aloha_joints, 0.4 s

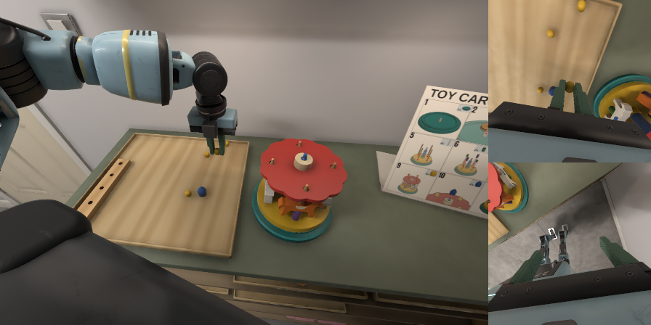R joints 143 55 -69 124 -48 115 -99, 300 -246 364, 0 0 -100, 0 -100 0, 110. L joints 135 44 -117 97 103 -77 64, 525 260 118, 0 0 -100, 27 -96 0, 17. Torso joints 429. Base. Head 23 46. Camera 176 31 489, 64 27 -72, 39 -92 0
[2.352, 0.770, -2.037, 1.702, 1.799, -1.336, 1.116, 0.15, 2.497, 0.967, -1.199, 2.160, -0.832, 2.005, -1.721, 1.00, 0.429, 0.000, 0.000, 0.000, 0.400, 0.801]

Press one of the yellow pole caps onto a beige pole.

[2.434, 0.590, -1.949, 1.717, 1.917, -1.407, 1.299, 0.07, 2.496, 0.968, -1.199, 2.161, -0.833, 2.004, -1.721, 1.00, 0.429, 0.000, 0.000, 0.000, 0.399, 0.801]
